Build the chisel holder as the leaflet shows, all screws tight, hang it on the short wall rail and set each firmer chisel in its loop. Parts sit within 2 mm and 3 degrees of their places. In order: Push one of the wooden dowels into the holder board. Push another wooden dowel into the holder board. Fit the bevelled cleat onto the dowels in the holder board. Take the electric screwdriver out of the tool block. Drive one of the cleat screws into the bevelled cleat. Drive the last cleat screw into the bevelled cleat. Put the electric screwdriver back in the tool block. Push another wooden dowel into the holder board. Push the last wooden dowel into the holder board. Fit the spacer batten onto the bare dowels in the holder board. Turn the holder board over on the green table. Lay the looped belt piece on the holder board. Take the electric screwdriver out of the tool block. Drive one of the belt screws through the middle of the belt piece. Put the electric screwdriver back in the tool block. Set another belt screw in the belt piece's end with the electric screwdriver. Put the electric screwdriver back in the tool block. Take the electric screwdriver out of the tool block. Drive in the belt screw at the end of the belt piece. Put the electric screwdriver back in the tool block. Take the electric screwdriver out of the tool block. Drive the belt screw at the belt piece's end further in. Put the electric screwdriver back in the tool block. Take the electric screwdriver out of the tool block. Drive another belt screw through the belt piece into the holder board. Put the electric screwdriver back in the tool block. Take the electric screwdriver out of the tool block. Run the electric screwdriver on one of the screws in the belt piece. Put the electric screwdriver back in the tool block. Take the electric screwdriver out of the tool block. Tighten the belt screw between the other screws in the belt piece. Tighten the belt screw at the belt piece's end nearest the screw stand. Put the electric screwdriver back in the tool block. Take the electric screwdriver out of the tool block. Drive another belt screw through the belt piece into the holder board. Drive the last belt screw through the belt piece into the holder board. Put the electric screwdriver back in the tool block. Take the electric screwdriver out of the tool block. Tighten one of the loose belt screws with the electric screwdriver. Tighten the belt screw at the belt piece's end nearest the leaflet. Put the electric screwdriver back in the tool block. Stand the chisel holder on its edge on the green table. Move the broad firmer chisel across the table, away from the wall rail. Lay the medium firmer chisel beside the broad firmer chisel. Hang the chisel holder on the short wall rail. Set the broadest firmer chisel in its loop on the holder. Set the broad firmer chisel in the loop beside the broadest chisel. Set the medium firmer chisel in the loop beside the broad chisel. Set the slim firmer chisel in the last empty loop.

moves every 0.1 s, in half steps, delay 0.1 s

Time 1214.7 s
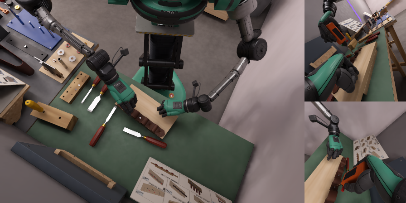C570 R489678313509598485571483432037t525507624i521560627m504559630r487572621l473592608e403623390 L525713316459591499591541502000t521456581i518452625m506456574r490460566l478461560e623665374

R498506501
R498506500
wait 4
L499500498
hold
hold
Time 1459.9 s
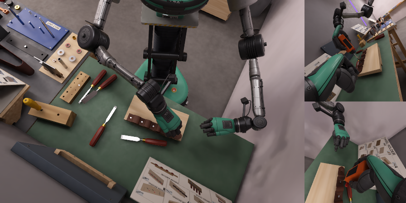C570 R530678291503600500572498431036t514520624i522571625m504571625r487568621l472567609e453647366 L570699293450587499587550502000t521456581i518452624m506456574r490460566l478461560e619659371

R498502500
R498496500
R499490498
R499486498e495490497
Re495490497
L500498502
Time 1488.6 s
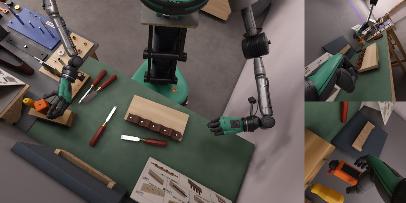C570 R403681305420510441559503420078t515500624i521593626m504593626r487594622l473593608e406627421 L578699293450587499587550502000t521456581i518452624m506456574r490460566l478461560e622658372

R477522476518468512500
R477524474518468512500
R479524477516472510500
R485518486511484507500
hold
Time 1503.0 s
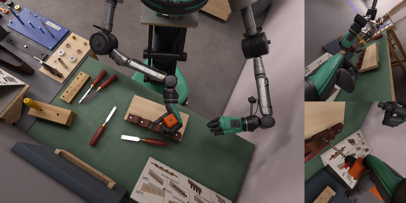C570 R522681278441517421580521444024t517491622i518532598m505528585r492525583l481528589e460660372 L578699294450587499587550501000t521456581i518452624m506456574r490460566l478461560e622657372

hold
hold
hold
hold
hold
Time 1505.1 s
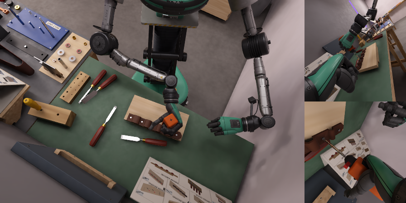C570 R522681278440516421580521444022t518493623i518532598m505528585r492525583l481528588e460661372 L578699293450587499587550501000t521456581i518452624m506456574r490460566l478461560e622657372

R500516502
R500518502
hold
hold
R500520502
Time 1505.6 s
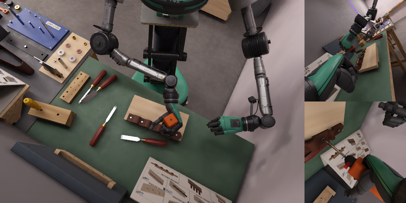C570 R522681278441517421580520444023t517492623i518532598m505528585r492525583l481528588e460661372 L578699294450587499587550501000t521456581i518452624m506456574r490460566l478461560e622657372

R500522502
hold
hold
hold
R500522502
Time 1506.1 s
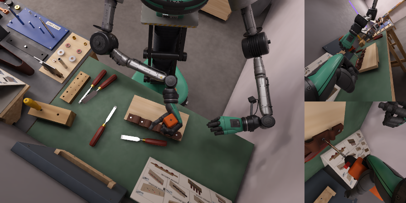C570 R522681278441517421580520444024t516491622i518532598m505528585r492525583l481528588e460661372 L578699294450587499587550501000t521456581i518452624m506456574r490460566l478461560e622657372

R500524502
hold
hold
hold
R500524502
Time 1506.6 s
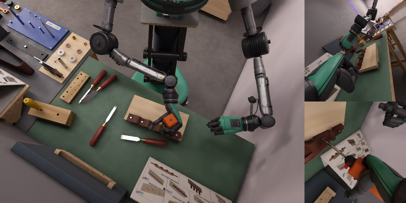C570 R522682278441517421581520445024t517491622i518532598m505528585r492525583l481528588e460661372 L578699294450587499587550501000t521456581i518452624m506456574r490460566l478461560e622657372

hold
hold
R500518502
R500510502
R500506502
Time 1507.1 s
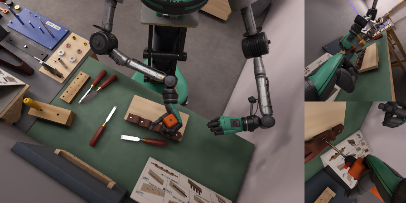C570 R522682278442517421581521445022t517493623i518532598m505528585r492525583l481528588e459661372 L578699294450587499587550501000t521456581i518452624m506456574r490460566l478461560e622657372

R500504502
hold
hold
hold
R500504502
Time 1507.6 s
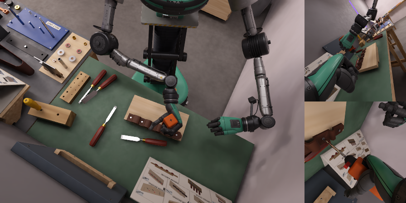C570 R522682278441517421580521444023t517491622i518532598m505528585r492525583l481528588e460661372 L578699293450587499587550501000t521456581i518452624m506456574r490460566l478461560e622657372

hold
hold
R500514502
R500524502e506502501
R500526502
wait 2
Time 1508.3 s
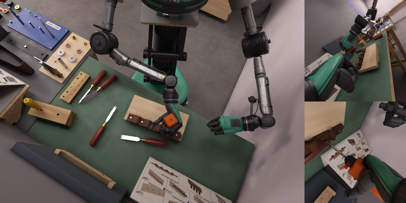C570 R522682278441517421580520444022t517493623i518532598m505528585r492525583l481528588e460660372 L578698294450587499587550501000t521456581i518452624m506456574r490460566l478461560e622657372

hold
hold
hold
R499516504
R499510504
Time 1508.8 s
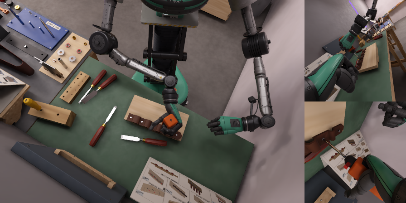C570 R522682278442517421581520445024t516491622i518532598m505528585r492525583l481528588e459660372 L578699294450587499587550501000t521456581i518452624m506456574r490460566l478461560e622657372

R501506502
R501502502
hold
hold
hold
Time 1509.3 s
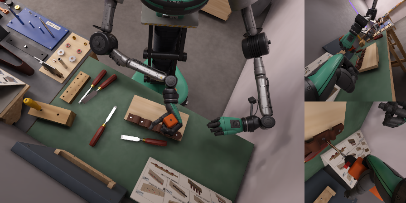C570 R522682278441516421580521444024t517491622i518532598m505528585r492525583l481528588e460660372 L578699293450587499587550501000t521456581i518452624m506456574r490460566l478461560e622657372

hold
hold
R500496502
R500486500
R504472501
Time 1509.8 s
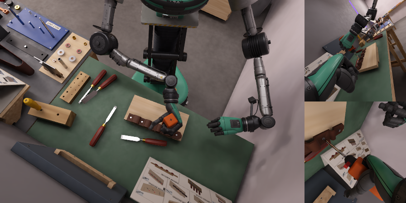C570 R522681278440516421580521444023t518492623i518532598m505528585r492524583l481528588e460660372 L578699293450587499587550502000t521456581i518452624m506456574r490460566l478461560e622657372

R509460498
R527470492
R544486486
R557496482
R557498482
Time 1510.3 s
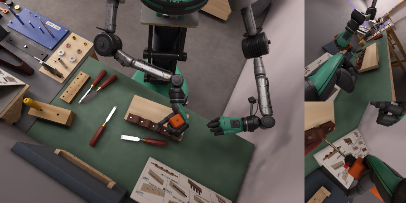C570 R528676276440516422579521443022t518493623i518532598m505528585r492525583l481528588e465659370 L578699293450587499587550501000t521456581i518452624m506456574r490460566l478461560e622657372

R540506487
R520514494
R506516499
R500514500
hold
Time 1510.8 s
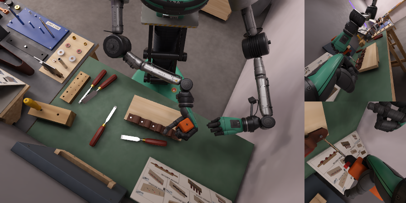C570 R536678273440516422579521443023t517492622i518532598m505528585r492524583l481528588e474658368 L578699293450587499587550501000t521456581i518452624m506456574r490460566l478461560e622657372

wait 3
R500498502
hold
hold
R502500500
hold
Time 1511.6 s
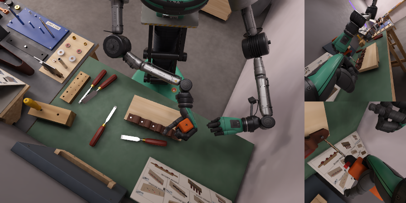C570 R536679273440516422580521443022t518493623i518532598m505528585r492524583l481528588e474659368 L578699293450587499587550502000t521456581i518452624m506456574r490460566l478461560e622657372

R502502500
R500504500
R500506500
R500504500
R500504502
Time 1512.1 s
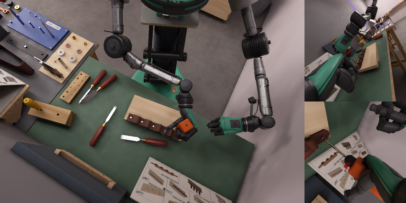C570 R536680273440516422580521443024t517491622i518532598m505528585r492524583l481528588e475659368 L578699293450587499587550501000t521456581i518452624m506456574r490460566l478461560e622657372

hold
hold
hold
hold
hold
hold
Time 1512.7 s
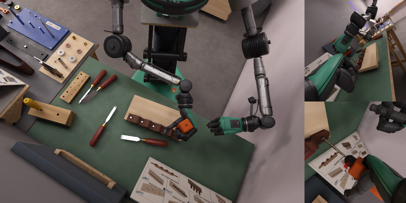C570 R536680273440516422580521443022t518493623i518532598m505528585r492524583l481528588e475659368 L578699293450587499587550502000t521456581i518452624m506456574r490460566l478461560e622657372

hold
L483510512509488498500
L466520525518474494500
L457526533520468492500
L456524531520468492500
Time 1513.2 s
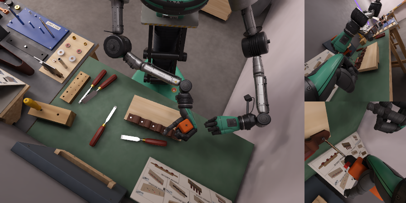C570 R536681273440516422580521443022t518493623i518532598m505528585r492524583l481528588e475659368 L575701296452588500587548512000t521456581i518452624m506456574r490460566l478461560e625660377

L456526531522468493500
L456528529520470492500
L464536524517474496500
L473540518513480497500
L486530509507488497500
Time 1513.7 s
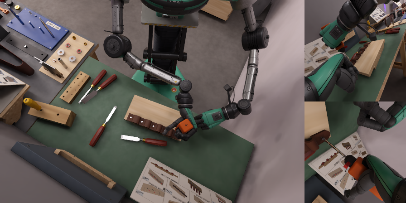C570 R536681273440516422580521443024t517491622i518532598m505528585r492524583l481528588e475659368 L564709303457590504582537543000t521456581i518452624m506456574r490460566l478461560e629666388

L495510503
hold
hold
hold
hold
hold
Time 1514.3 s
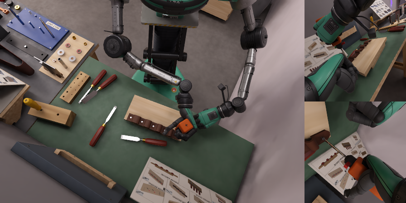C570 R536681273440516422580520443022t518493623i518532598m505528585r492524583l481528588e475659368 L562713305458591505580534548000t521456581i518452624m506456574r490460566l478461560e629667390

L500500498
hold
L500500500
hold
hold
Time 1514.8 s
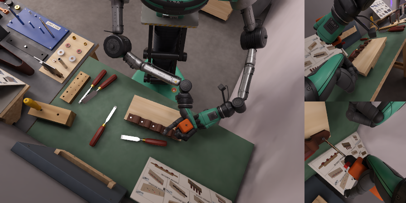C570 R536681273440516422580521443023t517492622i518532598m505528585r492524583l481528588e475659368 L562713304458591505580534548000t521456581i518452624m506456574r490460566l478461560e629667389

L498512500
L496524499
L494526501
L495520503
L497512503
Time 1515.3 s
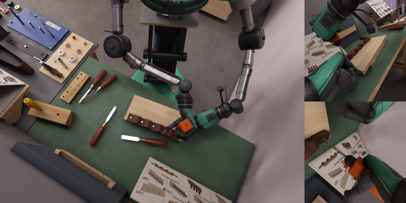C570 R536681273440516421580521443024t518491622i518532598m505528585r492524583l481528588e474659368 L562717304458591505580535548000t521456581i518452624m506456574r490460566l478461560e627668389

L498506501
hold
hold
hold
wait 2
R500508500
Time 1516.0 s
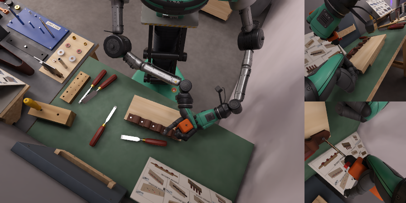C570 R536681273440516422580520443022t518492623i518532598m505527585r492524583l481528588e475659368 L561718305458591505580535548000t521456581i518452624m506456574r490460566l478461560e627669389

R500512500
R500514502
hold
hold
Ri498495494
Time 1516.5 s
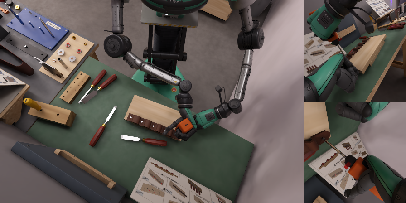C570 R536681273440516421580520444017t516495623i516529594m505526582r492523579l482526586e475659369 L561718305458591505580535548000t521456581i518452624m506456574r490460566l478461560e627669389

Rt498505501i497495492r500499493
R502514500t497503501i497494491
R502516500i497496492l503499497e504500499
Ri497496492r500500494l503500497e502500499
R500516502t501504501i497496491l504500496
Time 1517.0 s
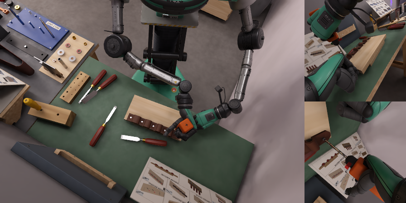C570 R536681273441517421580521444015t515497624i515527592m505526581r492523578l482525585e475659368 L561718305458591505580535548000t521456581i518452624m506456574r490460566l478461560e627669389

hold
Ri497497492m500500495r500500495l503500498
Ri497496491r500500494l503500497
Ri496496489
R503508503498502501500i497496491l503499496
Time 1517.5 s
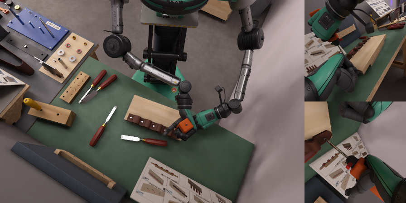C570 R536682273441517421580521444016t516495624i514526588m505526579r492523576l483525582e474659368 L561718305458591505580535548000t521456581i518452624m506456574r490460566l478461560e627669389

R501504502i497496491r500500494l503500497
R501502502t499503501i496496490l503500496
R501500502i496496489
R501500502
hold
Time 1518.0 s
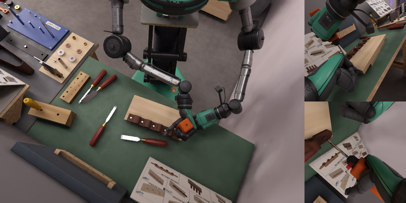C570 R536682273440515421580521444016t516496624i513527588m505526580r492523577l482526580e474659368 L561718305458591505580534548000t521456581i518452624m506456574r490460566l478461560e627669389

Rt499506501
hold
hold
hold
R503500503 L509494496
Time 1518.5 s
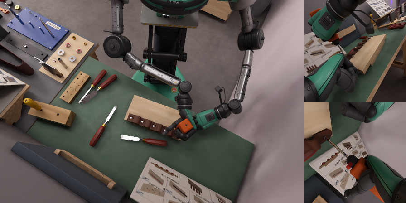C570 R536682273440514421580521443021t516491623i514528589m505526581r492523579l482527582e474659368 L561718305458591505580534548000t521456581i518452624m506456574r490460566l478461560e627669389

R503498503 L518486492
L525464487500502500500e517480490
L526444485498504501500
L528442484491512502500
L529456482485522505500
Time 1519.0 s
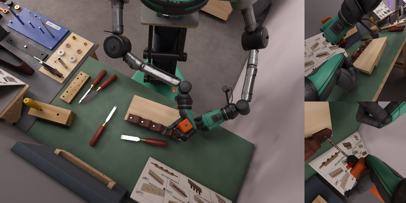C570 R536682273440514421579521443022t516490622i514529590m505526581r492523579l482527582e474659368 L566710302458590505581536546000t521456581i518452624m506456574r490460566l478461560e629666388

L530468478482526506500
R503498503 L527476480482528508500
L529480480482528508500
L529480482482528506500
L529478480482528506500
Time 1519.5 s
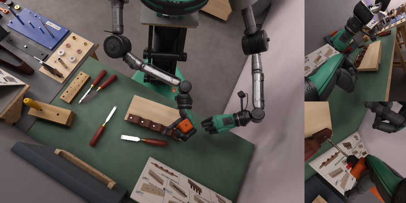C570 R536682273440514421579521443022t516490622i514529590m505526581r492523579l482527582e475659368 L574703296453588500587546519000t521456581i518452624m506456574r490460566l478461560e626662380

L527478482482526506500
L517486490489516504500
hold
hold
hold
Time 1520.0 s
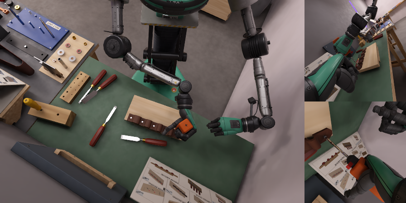C570 R536682273440514421579521443022t517491623i514529590m505526581r492523579l482527582e475659368 L578699293450586499586550501000t521456581i518452624m506456574r490460566l478461560e622657372

hold
R503504503
R503510503
hold
R501510502
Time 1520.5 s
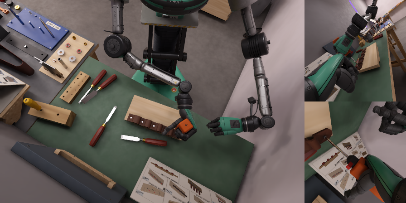C570 R536682273440514421580521443022t517491623i514529590m505526581r492523579l482527582e475659368 L578699293450587499587550502000t521456581i518452624m506456574r490460566l478461560e622657372

hold
hold
R501514504
R501516504
hold
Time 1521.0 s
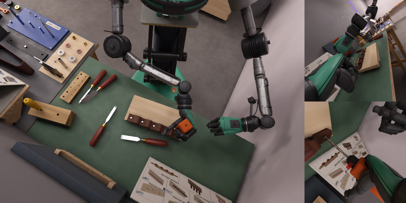C570 R536682273440515421580521444021t517491623i514529590m505526581r492523579l482527582e475659368 L578699293450587499587550502000t521456581i518452624m506456574r490460566l478461560e622657372

hold
R503516503
hold
hold
R501516504
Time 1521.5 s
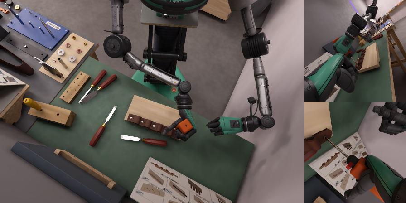C570 R536682273441515421580521444023t516490622i514529590m505526581r492523579l482527582e475659368 L578699293450587499587550502000t521456581i518452624m506456574r490460566l478461560e622657372

R503518505
hold
R503518505
hold
hold
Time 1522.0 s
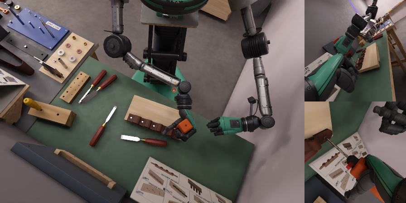C570 R536682273441515421580521444023t516489622i514529590m505526581r492523579l482527582e475659368 L578699293450587499587550502000t521456581i518452624m506456574r490460566l478461560e622657372

R503512505
R503506505
R503502505
R503498505
hold
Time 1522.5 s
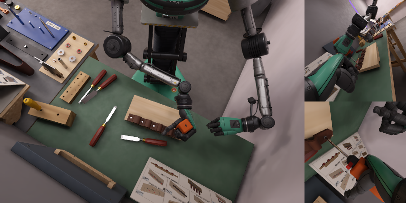C570 R536682273440515421580521444022t517490623i514529590m505526581r492523579l482527582e474659368 L578699293450587499587550502000t521456581i518452624m506456574r490460566l478461560e622658372

hold
hold
hold
hold
R502506500
R502514500
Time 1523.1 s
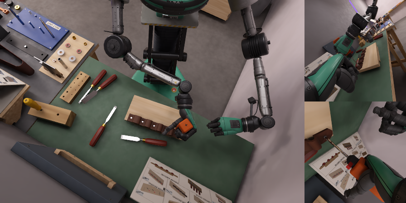C570 R536682273440515421580521443022t517491623i514529590m505526582r492524579l482527582e475659368 L578699293450587499587550502000t521456581i518452624m506456574r490460566l478461560e622657372

R500520502
R500522502
R500524500
R501522502
R501516502
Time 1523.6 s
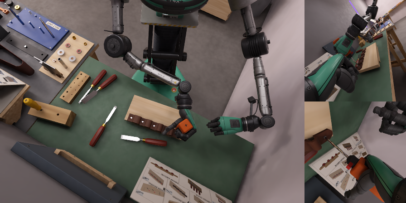C570 R536683273441516421580521444024t515489622i514529590m505526582r492524579l482527582e475659368 L578699294450587499587550502000t521456581i518452624m506456574r490460566l478461560e622657372

R501508502
R501504504
R501500504
hold
hold
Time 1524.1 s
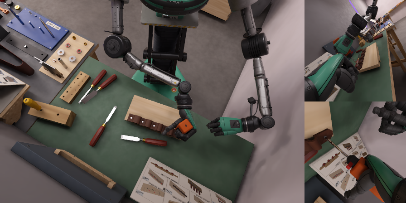C570 R536683273441516421580521444023t516490622i514529590m505526582r492524579l482527582e475659368 L578699293450587499587550502000t521456581i518452624m506456574r490460566l478461560e622658372

hold
hold
hold
R501508502
R501514502
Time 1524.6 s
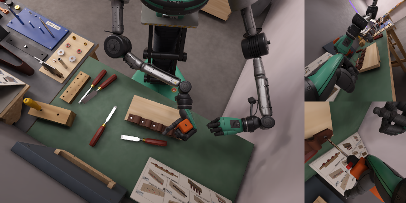C570 R536683273440515421580521444021t517491623i514529590m505526582r492524579l482527582e475659368 L578699293450587499587550502000t521456581i518452624m506456574r490460566l478461560e622657372

R500520502
R500524502
hold
hold
R501516502
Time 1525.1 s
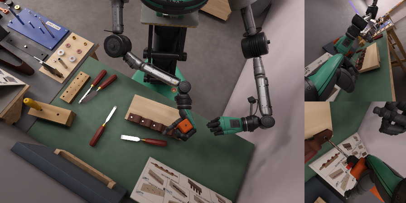C570 R536683273441516421580520444023t515489622i514529590m505526582r492524579l482527582e475659369 L578699294450587499587550502000t521456581i518452624m506456574r490460566l478461560e622657372

R503510505
R503506505
R501502504
R501502502
hold
